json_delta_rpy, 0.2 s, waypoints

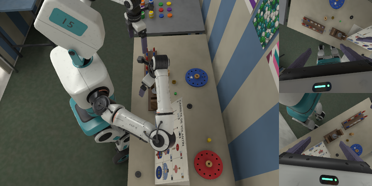R 305 -222 346, -7 26 -96, 95 32 2, 128. L 372 -5 430, 0 0 -100, 0 -100 0, 128. Base. Camera 43 -692 1226, 19 46 -87, 85 -52 -8

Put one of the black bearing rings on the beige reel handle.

{"right": {"position": {"x": -2.9, "y": 4.1, "z": 1.2}, "rotation": {"roll": -5.0, "pitch": -0.3, "yaw": -2.5}}, "left": {"position": {"x": 0.1, "y": 0.2, "z": -0.4}}}
